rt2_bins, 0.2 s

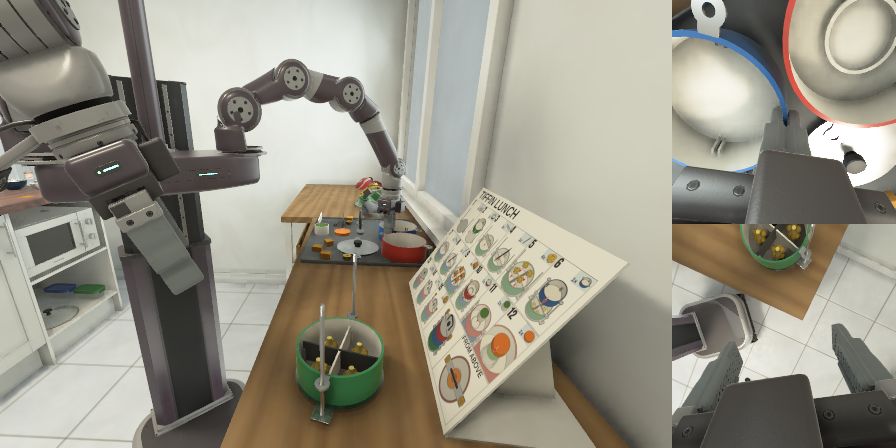R 536 -70 1119, 3 36 -93, 100 -9 0, 94. L 203 640 912, 0 0 -100, 23 -97 0, 4. Base. Camera 872 -117 1250, -75 59 -30, 61 79 1

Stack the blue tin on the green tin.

0 128 128 128 128 128 128 0 128 129 149 128 128 128 255 128 128 128
